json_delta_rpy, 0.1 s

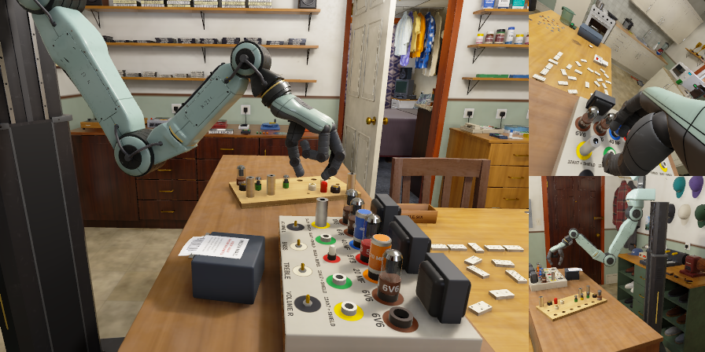R 674 102 186, 6 0 -100, 100 3 6, 38, tips 19 27 148, 30 84 150, 9 85 149, -13 48 80. Base. Camera 863 -609 388, -38 88 -29, 92 40 1

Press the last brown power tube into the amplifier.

{"arm": {"position": {"x": -17.2, "y": 15.9, "z": -1.2}, "rotation": {"roll": -0.1, "pitch": 0.0, "yaw": 0.5}}}
